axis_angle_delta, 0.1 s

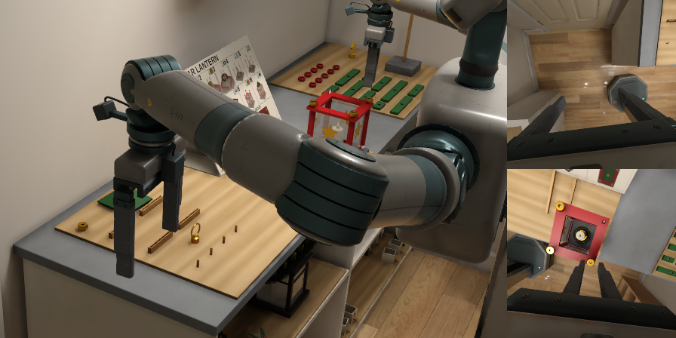R 387 -759 248, 1 0 -100, 7 -100 0, 32. L 419 476 394, 1 0 -100, 0 -100 0, 128. Base. Camera -62 1377 1068, 30 -83 -47, -92 -38 8

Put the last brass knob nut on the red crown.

right position: 0.5 0.0 -0.2; rotation: 0.02 0.97 0.24 0.2
left position: 0.5 0.0 -0.2; rotation: 0.06 1.00 0.03 0.3
base: 3.5 0.0 -0.2
